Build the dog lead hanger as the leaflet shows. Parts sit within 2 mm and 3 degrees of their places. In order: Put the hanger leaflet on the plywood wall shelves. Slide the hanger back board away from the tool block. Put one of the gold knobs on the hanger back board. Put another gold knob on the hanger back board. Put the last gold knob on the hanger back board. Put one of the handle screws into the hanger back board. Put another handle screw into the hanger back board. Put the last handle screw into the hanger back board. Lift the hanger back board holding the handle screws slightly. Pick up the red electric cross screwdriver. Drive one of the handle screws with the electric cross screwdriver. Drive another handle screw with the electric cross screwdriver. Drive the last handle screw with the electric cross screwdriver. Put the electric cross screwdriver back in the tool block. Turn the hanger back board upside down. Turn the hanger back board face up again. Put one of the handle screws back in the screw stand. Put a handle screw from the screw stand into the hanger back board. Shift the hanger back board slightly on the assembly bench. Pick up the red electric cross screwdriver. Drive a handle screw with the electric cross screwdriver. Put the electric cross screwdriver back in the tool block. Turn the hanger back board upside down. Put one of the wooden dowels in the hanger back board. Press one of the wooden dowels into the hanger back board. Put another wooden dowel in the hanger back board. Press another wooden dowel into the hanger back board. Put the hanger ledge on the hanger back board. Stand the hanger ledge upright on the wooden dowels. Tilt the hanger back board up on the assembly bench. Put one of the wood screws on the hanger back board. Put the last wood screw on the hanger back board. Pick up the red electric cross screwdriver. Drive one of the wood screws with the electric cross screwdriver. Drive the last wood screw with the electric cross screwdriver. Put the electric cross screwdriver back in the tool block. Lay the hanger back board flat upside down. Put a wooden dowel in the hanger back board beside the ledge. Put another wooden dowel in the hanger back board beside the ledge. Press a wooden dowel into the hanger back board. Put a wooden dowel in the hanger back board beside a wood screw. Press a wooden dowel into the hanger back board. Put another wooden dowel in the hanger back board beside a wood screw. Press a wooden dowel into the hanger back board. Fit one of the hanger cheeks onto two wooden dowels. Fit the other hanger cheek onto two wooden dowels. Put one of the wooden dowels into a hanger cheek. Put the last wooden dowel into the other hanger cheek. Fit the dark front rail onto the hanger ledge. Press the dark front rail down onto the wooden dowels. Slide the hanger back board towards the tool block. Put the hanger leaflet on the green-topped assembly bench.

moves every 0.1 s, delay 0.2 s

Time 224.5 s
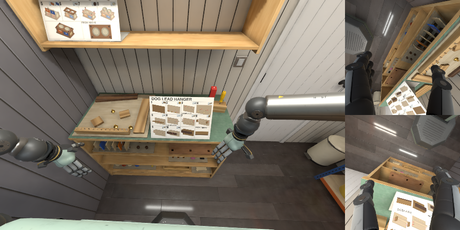C547 R571650323500600500408500462126t500425645i523574647m500574647r477574647e621537286 L388650316510595530455477586126t500576645i523426647m500426647r477426647e353547234 E502547

L517498509501485494500e499509509
L515498507500487495500e500508509
L513498506500489496500e500506508
L511498505501492496500e501504507
L509498504501493497500e501503506
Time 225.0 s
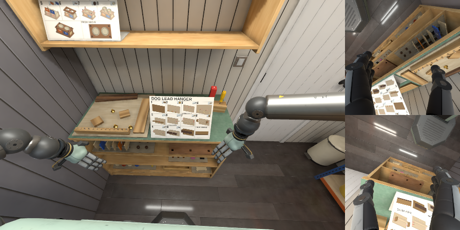C547 R571649323500600500408500462126t500425645i523574647m500574647r477574647e621537286 L397650320512593535431483570126t500576645i523426647m500426647r477426647e353551238 E502547

L507498502500494498500e500502505
L505498501500496498500e501502504
Le500501503
L501499499
L501499499
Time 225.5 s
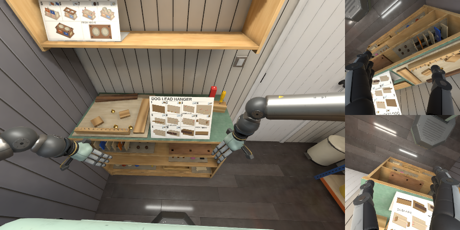C547 R571650323500600500408500462126t500425645i523574647m500574647r477574647e621537286 L402649323513592537421487559126t500576645i523426647m500426647r477426647e353553240 E502547

hold
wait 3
L501498498
hold
hold
hold
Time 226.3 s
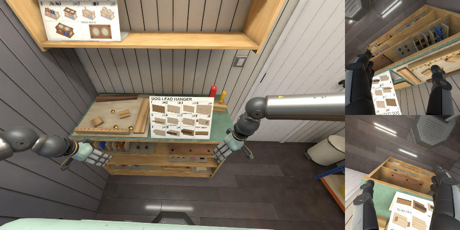C547 R571650323500600500408500462126t500425645i523574647m500574647r477574647e621537286 L402649323513592537420488559126t500576645i523426647m500426647r477426647e353553240 E502547

L502499499
L506500500499499499500
L514502502498498496500
L522504503496497494500
L530506504494496493500
L536506504492495493500e506506538
L538505504490494494500e509502544
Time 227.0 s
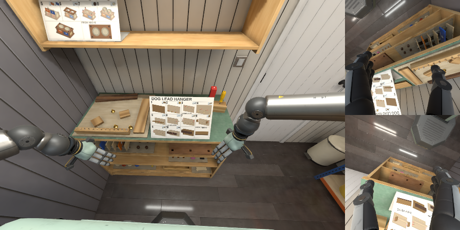C547 R571650323500600500408500462126t500425645i523574647m500574647r477574647e621537287 L408650324517592534418494557126t500576645i523426647m500426647r477426647e353554245 E502547

L539503503489493495500e513499548
L537503501488493496500e517496549
L534501501487492498500e520491550
L529500501488491501500e524487550
Re498500502 L522499500489490505500e527483547
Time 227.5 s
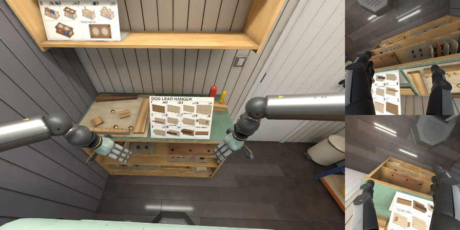C547 R571650323500600500408500462126t500425645i523574647m500574647r477574647e621537286 L428653326524595519412513547126t500576645i523426647m500426647r477426647e359555267 E502547

L515496501490490507500e530479544
L507494502492490508500e527478535
L502493503494490509500e528477531
L499493503496490509500e527479526
L498493503497492508500e521483519
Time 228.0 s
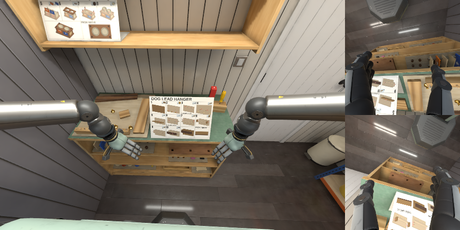C547 R571650322500600500408500462126t500425645i523574647m500574647r477574647e620537286 L437653326514599504405512527126t500576645i523426647m500426647r477426647e372546289 E502547

L497494503498494507500e518487515
L498496502499496504500e513491510
L498498500500498502500
hold
hold
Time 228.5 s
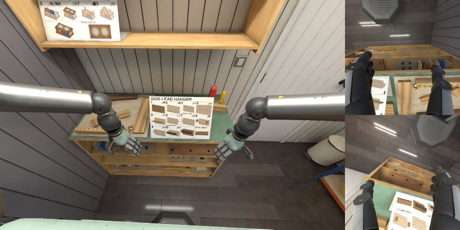C547 R571650322500600500408500462126t500425645i523574647m500574647r477574647e620536286 L436650329500600500401501513126t500576645i523426647m500426647r477426647e382537298 E502547

hold
hold
B503499500
B512498500
B523497500
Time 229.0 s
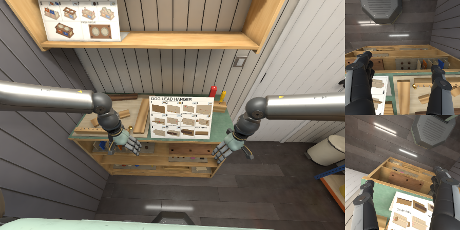C547 R571650322500600500408500462126t500425645i523574647m500574647r477574647e621536286 L436650329500600500401500513126t500576645i523426647m500426647r477426647e383536298 E502547

B533496501
B541494501
B546493501
B547493500
B544494500
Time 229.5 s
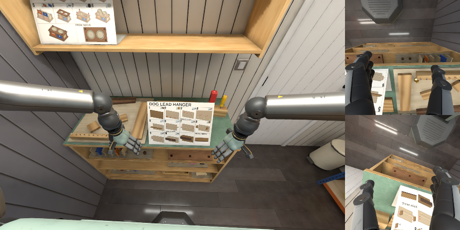C547 R571650323500600500408500462126t500425645i523574647m500574647r477574647e620537284 L436650330500600500401500513126t500576645i523426647m500426647r477426647e383537297 E502547

B539494501
B531495501
B521497500
B509499500
hold
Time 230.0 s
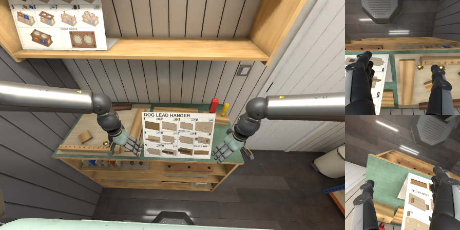C547 R571650322500600500408500462126t500425645i523574647m500574647r477574647e620536283 L436650328500600500401500513126t500576645i523426647m500426647r477426647e382536295 E502547

hold
hold
hold
hold
hold
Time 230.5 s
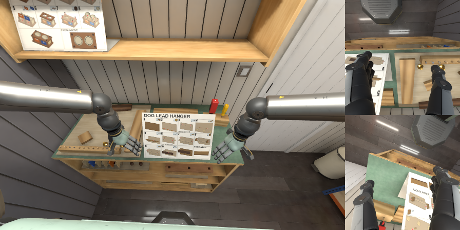C547 R571650323500600500408500462126t500425645i523574647m500574647r477574647e621537287 L436650329500600500401500513126t500576645i523426647m500426647r477426647e383537299 E502547

hold
hold
hold
R499499498504499503500t500501500i500499500m500499500r500499500e509508492 L500499498503502497500t500499500i500501500m500501500r500501500e491508493
R499501499507498506500t500504500i500496500m500496500r500496500e520516481 L501501499507503495500t500495500i500505500m500505500r500505500e482516485
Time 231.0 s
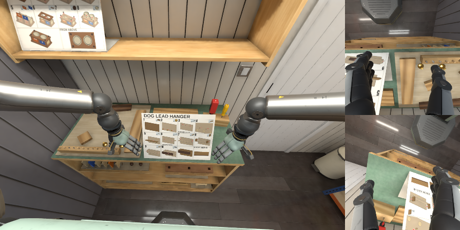C547 R571650322500600500408500462126t500425645i523574647m500574647r477574647e620536286 L436650328500600500401500513126t500576645i523426647m500426647r477426647e383536298 E502547

R499502498510498508500t500505500i500495500m500495500r500495500e527522470 L501502498510505492500i500505500m500505500r500505500e475520477
R500501499513497510500t500504500i500496500m500496500r500496500 L502501498512506490500t500495500i500505500m500505500r500505500e469522468
R500501498515497511500t500503500i500496500m500496500r500496500e529524456 L501501498513507489500t500496500i500504500m500504500r500504500
R499501498515497512500t500503500i500496500m500496500r500496500 L501502498514507490500t500496500i500505500m500505500r500505500
R500502498515497512500t500503500i500496500m500496500r500496500e515513473 L502503498514507489500i500504500m500504500r500504500e475520460
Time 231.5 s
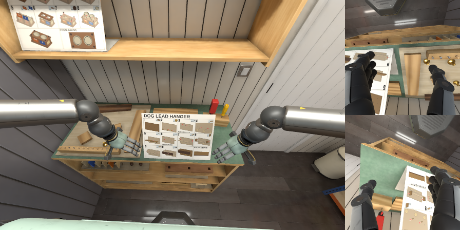C547 R570651323488598514409495458121t500429645i523569647m500569647r477569647e631544273 L437651329511599513402509520121t500571645i523432647m500432647r477432647e371544287 E502547

R500502500516496512500t500503500i500496500m500496500r500496500 L502502499514507489500t500497500i500504500m500504500r500504500
R500502500517497512500t500503500i500496500m500496500r500496500 L500503500514507489500t500497500i500504500m500504500r500504500
R500503498516497511500t500503499i500496499m500496499r500496499 L501503499515506489500t500497500i500504500m500504500r500504500
R500502498516497511500t500503499i500496499m500496499r500496499 L502502498516506490500t500497500i500504500m500504500r500504500
R500502499517497511500t500503500i500496500m500496500r500496500 L502502498516506490500t500497500i500504500m500504500r500504500
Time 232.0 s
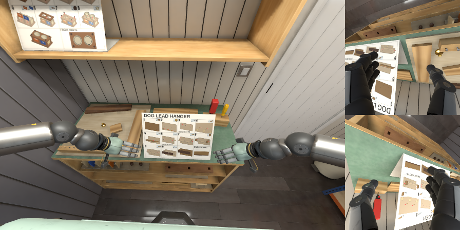C547 R570652324466584542414490450110t500434646i523561647m500561647r477561647e642552250 L438652329535587536410521538109t500565645i523439647m500439647r477439647e359553267 E502547

R500503500517498511500t500504500i500495500m500495500r500495500e502514476 L502503499516506490500t500497500i500504500m500504500r500504500e497505485
R500503500517498511500t500504500i500494500m500494500r500494500e500510488 L501503500517505491500t500496500i500504500m500504500r500504500e497509483
R501503500517498511500t500504500e499510494 L501501501517505491500i500504500m500504500r500504500
R500501501517498510500t500504500i500495500m500495500r500495500 L501504498518505491500t500496500i500504500m500504500r500504500
R499503498517499510500t500504500i500494500m500494500r500494500 L500504498519504491500t500496500i500504500m500504500r500504500
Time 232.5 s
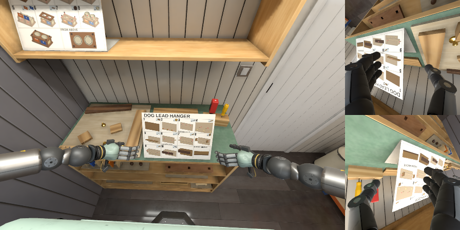C547 R570653325450560562418490443097t500439645i523554646m500554646r477554646e644559237 L440653330552567553418522552098t500560646i523445647m500445647r477445647e355558255 E502547

R499502500518499510500t500504500 L502502500518503492500t500496499i500504500m500504500r500504500e504517506
R499504500518499510500t500505500i500495500m500495500r500495500e493526518 L502504499517503492500t500496499i500505500m500505500r500505500
R499503501517499510500t500505500i500495500m500495500r500495500 L503504499517502492500t500496500i500505500m500505500r500505500
R499503502517500510500t500505500i500495500m500495500r500495500 L503503500518502492500t500496500i500505500m500505500r500505500
R499502506517500510500t500505500i500495500m500495500r500495500 L503503500518501492500t500496500i500505500m500505500r500505500
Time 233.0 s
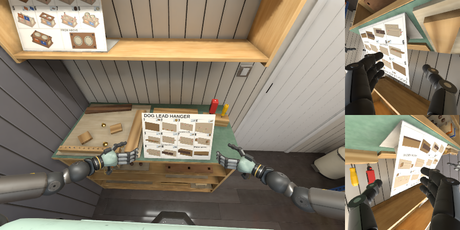C547 R569654325440529574422495438085t500444645i523547646m500547646r477547646e642568242 L440654330564539566425515565087t500555645i523451647m500451647r477451647e356566255 E502547

R499502516514500508500t500506500i500495500m500495500r500495500 L502504501518501493500t500496500i500505500m500505500r500505500
R499501527511500506500t500506500i500495500m500495500r500495500 L503504505517501493500t500495500i500505500m500505500r500505500
R500500528507500503500t500505500i500495500m500495500r500495500 L503502517514501494500t500495500i500505500m500505500r500505500
R500500521t500505500i500495500m500495500r500495500 L503501527511501495500t500495500i500505500m500505500r500505500e520526520
R501499510t500504500i500495500m500495500r500495500 L502500526506500497500t500495500i500505500m500505500r500505500
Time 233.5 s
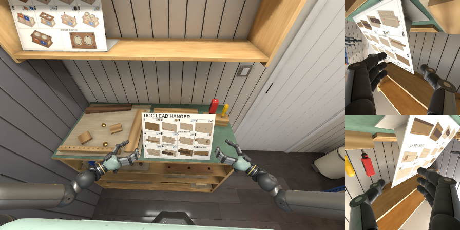C547 R569655334437501577423500437071t500451645i523540646m500540646r477540646e634585252 L442656333570508571428503570075t500550645i523458647m500458647r477458647e363582263 E502547

Rt500504500i500495500m500495500r500495500 L501499519t500496500i500505500m500505500r500505500
Rt500505500i500495500m500495500r500495500 L500499509t500496500i500505500m500505500r500505500
R500498498t500505500i500495500m500495500r500495500 L500499502t500495500i500505500m500505500r500505500
Rt500505500i500495500m500495500r500495500 Lt500495500i500505500m500505500r500505500
Rt500505500i500495500m500495500r500495500 Lt500495500i500505500m500505500r500505500
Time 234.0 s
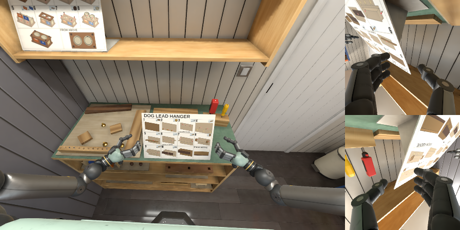C547 R569655338437500578422500437058t500457645i523533646m500533646r477533646e632588255 L443656343570500571429500570062t500544645i523465647m500465647r477465647e369589269 E502547

Rt500505500i500495500m500495500r500495500 Lt500495500i500505500m500505500r500505500
Rt500505500i500495500m500495500r500495500 Lt500495500i500505500m500505500r500505500
Rt500505500i500495500m500495500r500495500 Lt500495500i500505500m500505500r500505500
Rt500505500i500495500m500495500r500495500 Lt500495500i500505500m500505500r500505500
Rt500505500i500495500m500495500r500495500 Lt500495500i500505500m500505500r500505500
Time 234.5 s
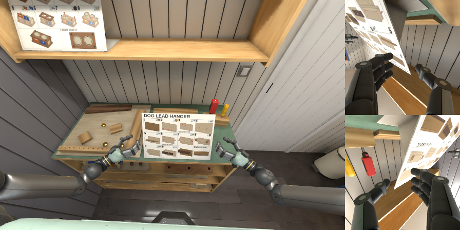C547 R569655338437500578422500437045t500464645i523526646m500526646r477526646e632588255 L443656343570500571429500570048t500538645i523472647m500472647r477472647e369589269 E502547

Rt500505500i500495500m500495500r500495500 Lt500495500i500505500m500505500r500505500
Rt500506500i500495500m500495500r500495500 Lt500495500i500505500m500505500r500505500
Rt500506500i500495500m500495500r500495500 Lt500495500i500505500m500505500r500505500
Rt500506500i500495500m500495500r500495500 Lt500494500i500505500m500505500r500505500
Rt500506500i500495500m500495500r500495500 Lt500494500i500506500m500505500r500505500
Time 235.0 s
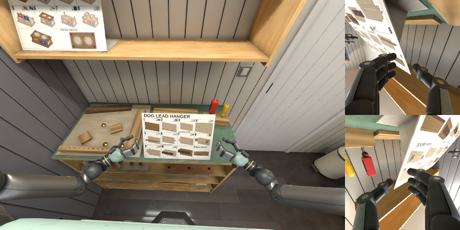C547 R569655338437500578422500437031t500470645i523519646m500519646r477519646e632588255 L443656343570500571429500570035t500531645i523479647m500479647r477479647e369589269 E502547

Rt500506500i500495500m500495500r500495500 Lt500494500i500506500m500505500r500506500
Rt500506500i500495500m500495500r500495500 Lt500494500i500506500m500506500r500506500
Rt500506500i500495500m500495500r500495500 Lt500494500i500506500m500506500r500506500
Rt500506500i500495500m500495500r500495500 Lt500494500i500506500m500506500r500506500
Rt500506500i500495500m500495500r500495500 Lt500494500i500506500m500506500r500506500
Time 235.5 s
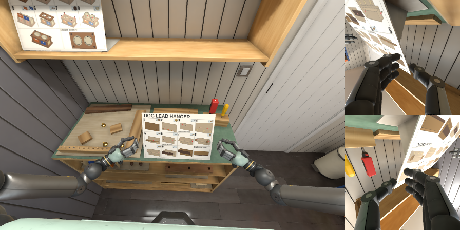C547 R569655338437500578422500437016t500479645i523512647m500512647r477512647e632588255 L443656343570500571429500570019t500523645i523487647m500486647r477487647e369589269 E502547

Rt500506500i500495500m500495500r500495500 Lt500494500i500506500m500506500r500506500
R499499499t500506500i500496500m500496500r500496500 Lt500494500i500505500m500506500r500505500
Rt500506500i500497500m500497500r500497500 Lt500494500
Rt500506500 Lt500494500
Rt500506500 Lt500494500
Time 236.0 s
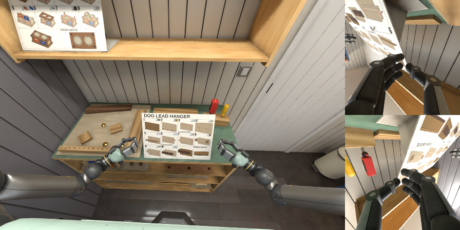C547 R569655338437500578422500437001t500487645i523505647m500505647r477505647e632588255 L443656343570500571429500570003t500515645i523495647m500495647r477495647e369589269 E502547

Rt500505498i500498499m500497499r500498499 Lt500494500
Rt500517491i500491496m500490495r500491496 Lt500496499
R499499506t500510495i500495498m500493497r500495498 L501499506t500494497i500503498m500503498r500503498
R497500517500500501500t500502499i500501500m500497499r500501500 L504499517t500497498i500502499m500503498r500502499
R496500528 L505499528t500497498
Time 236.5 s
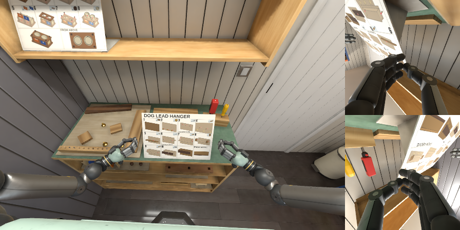C547 R569655338437500578422500437000t500493644i523500645m500506647r477500645e632588255 L443656343570500571429500570000t500510646i523496647m500495648r477496647e369589269 E502547

R497500533t500500499i500503501r500503501e489505519 L505500533
R499499531i500501501m500497499r500501501 L503499532t500497499
R499499526 L503499526
R498499519t500502499 L503498518
R496498510500500500500 L504499509
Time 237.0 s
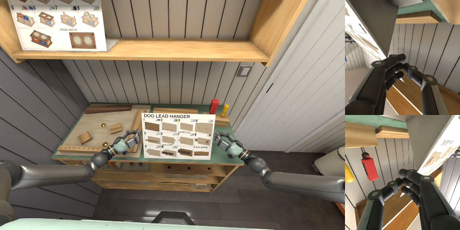C547 R568655352437500577423500437000t500491644i523502646m500506647r477502646e628590262 L445656357570500571429500570000t500509645i523498646m500494647r477497646e374592274 E502547

R494498504m500497499 L506499504
R491499501 L509499501
R489499500t500503500m500496499 L511499499
R488499500 L511499499e505501507
R489499499t500503499m500499499 L510499498
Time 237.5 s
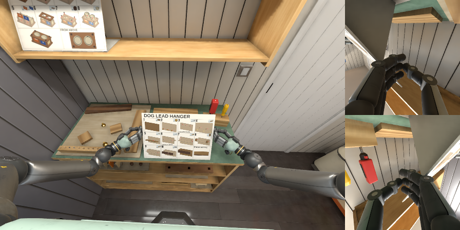C547 R565655358437500578422500437000t500491644i523502646m500505647r477502646e625592265 L448656363570500571429500570000t500509645i523498646m500494647r477498646e376593277 E502547

L510499498t500497499m500500499
Rt500504498 L509499498t500497498m500499500
Rm500503500 Lm500498500
Rt500504498
hold
R491499499t500504498m500504500 Lt500497498m500497500
R491492499t500503498 L508492499
R491480499 L508480499m500496500
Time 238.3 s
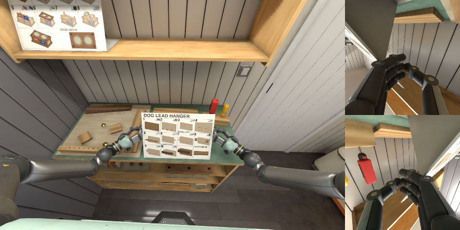C547 R564655359437500577423500437000t500488645i523502646m500501646r477500645e625592265 L449656363570500571429500570000t500512645i523498646m500499646r477501644e377593278 E502547

R492466499m500505501 L508466498501500500500
R492455499t500503498e516469497 L508455497m500495501
R492449499m500506501 L508448497t500497499
R492448499 L508447498
R493448498t500503499 L508447498t500498499
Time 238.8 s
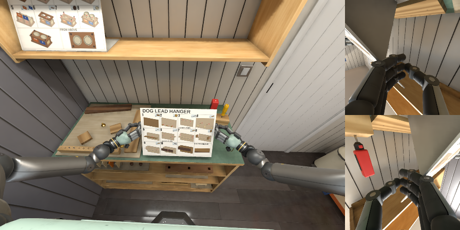C547 R564646358437500577423500437000t500487645i523502646m500501645r477499645e631582263 L450647363570500571429499570000t500512645i523498646m500499645r477502644e371584276 E502547

R493447499m500507502 L508447498m500494502e486472489
R492447499t500502499 L508446498e487472488
R492448499 L507448497
R492447499m500508502 L507447497
R492446499 L507447498
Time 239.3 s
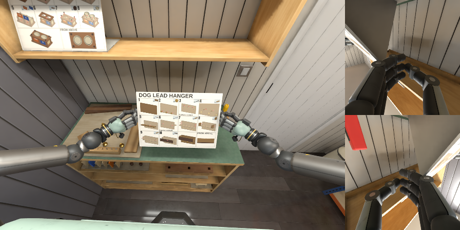C547 R564619359437500578422500437000t500487644i523502646m500500645r477499645e639567253 L450620363570500571429499570000t500513645i523498646m500499645r477502644e361568269 E502547

R493448498t500502499 L507447497500500500500t500498499
R493447498 L507446497
R493448498 L507447497
R493448498t500502499 L507448498m500493502
R493447499m500509502 L507447498
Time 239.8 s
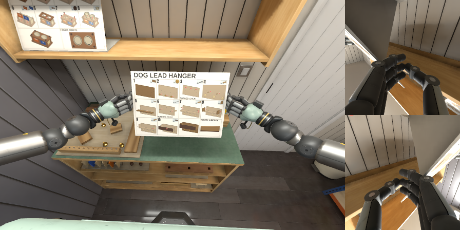C547 R564589359437500577423500437000t500486644i523502646m500500644r477499645e643558242 L450590363570500571429500570000t500513644i523498646m500499645r477502644e356558257 E502547

R493447499 L507447497t500498499
R493447498 L507447497
R493447498t500501499 L507447497
R493448498 L507448497
R492448498 L506448497t500499499
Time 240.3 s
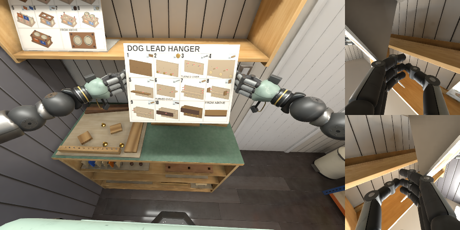C547 R564565359437500577423500437000t500486644i523502646m500500644r477499645e644553235 L450566363570500571429500570000t500513644i523498646m500499645r477502644e354553251 E502547

R492447498 L506447497
R493447498 L507447497
R493448500e497488514 L507448499m500492502
R493447504e496485520 L507447503t500498499
R492453513m500510503e495483528 L506453512e508483525
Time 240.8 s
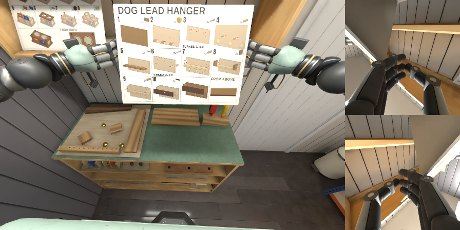C547 R564536359437499577423500437000t500485643i523502646m500500644r477499645e644549236 L450536363570500571429500570000t500514644i523498646m500499645r477502644e354549251 E502547

R492460524 L506460524e511479532
R492469535500500499500 L506468535
R492481543 L506482543
R491489548 L506490547
R491497548 L506496547
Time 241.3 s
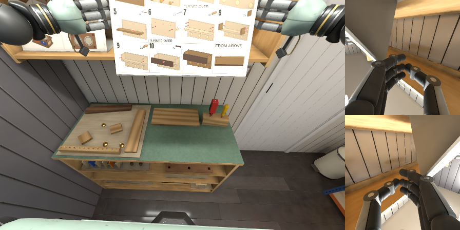C547 R564513370436499577423500436000t500486643i523502646m500500643r477500645e641541250 L450514373570499571429500570000t500514644i523498646m500499644r477502644e358541264 E502547

R491498546 L506497546
R491498545e476489541 L506498545
R491498544e474489540 L507498544e527490536
R491498542e472491538 L507498542e528489534
R491503534 L507502534
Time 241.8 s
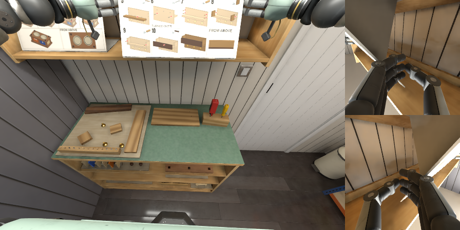C547 R564511393436500577423499436000t500486643i523502646m500500643r477500645e632536270 L449512397571500571429500571000t500514644i523498646m500499644r477501644e368537281 E502547

R491510523 L507510522
R491514510m500509503 L508515510
R491512501 L508513501
R492510497 L508510496
R492509497 L508509496
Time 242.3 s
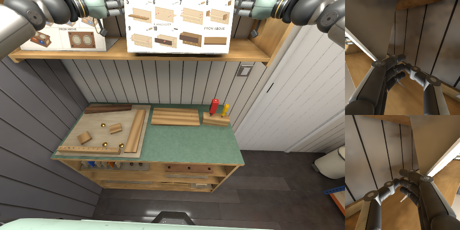C547 R564515412437500577423499437000t500486643i523502646m500500643r477500645e624535281 L449515415570500571429500570000t500514644i523498646m500499644r477501644e376535291 E502547

R492509498 L508509498
R492509499 L508509499
R492507499 L508506499
L508503498
hold
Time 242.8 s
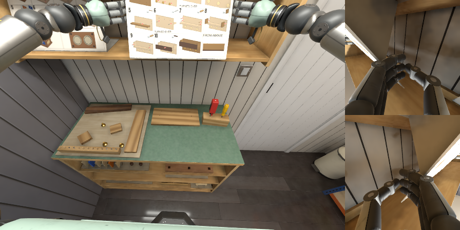C547 R564520412437499577423500437000t500486643i523502646m500500643r477500645e625538281 L449521416570499571429500570000t500514644i523498646m500499644r477501644e376538291 E502547

hold
R499503498 L502502499
R506502498 L495501499
R512499498t500502500 L488499498m500494502
R516496496t500517492i500492496m500495497r500494496 L484495496t500484492i500507496m500506497r500506497
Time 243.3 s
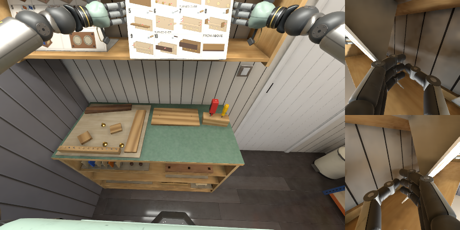C547 R564521412436500577423499436000t500486643i523502646m500503644r477501646e625538281 L448521416571499571429500571000t500513643i523498646m500496645r477500645e376539291 E502547

R515494491t500530482i500485492m500483492r500485492 L485494493t500470482i500515492m500517492r500515492
R510495488t500492502i500503501m500504501r500503501 L489495490t500508502i500497501m500497501r500497501
R506496483t500489505m500502502r500508504 L493497484t500510505m500499501
R503498478t500490505 L495498477t500509505
R502499467t500495503m500499501 L496499466t500504502
